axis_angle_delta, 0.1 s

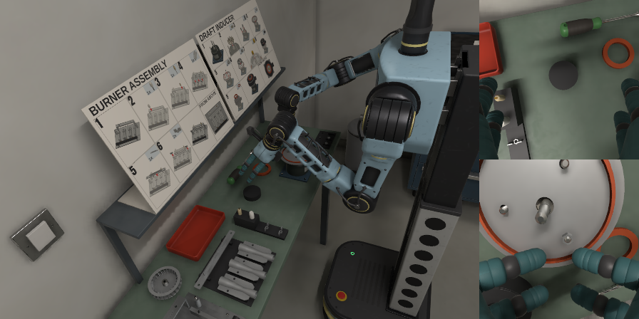R 433 -46 105, 7 -4 -100, 56 83 0, 19, tips 19 -17 109, 19 18 109, -19 18 109, -19 -17 109. L 447 186 184, 48 -12 -87, -25 -97 0, 112, tips 19 66 131, 19 -66 131, -19 -66 131, -19 66 132. Base. Camera 49 920 876, 42 -66 -62, -89 -44 -13

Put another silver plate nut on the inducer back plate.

right position: -2.6 -5.0 0.2; rotation: 0.00 0.00 -1.00 28.0; gripper: 2.0; thumb: 0.0 0.0 0.0; index: 0.0 0.0 0.0; middle: 0.0 0.1 0.0; ring: 0.0 0.0 0.0
left position: 0.0 0.0 0.0; rotation: 0.95 -0.29 0.11 0.1; thumb: 0.0 0.0 0.0; index: 0.0 0.0 0.0; middle: 0.0 0.0 0.0; ring: 0.0 0.0 0.0
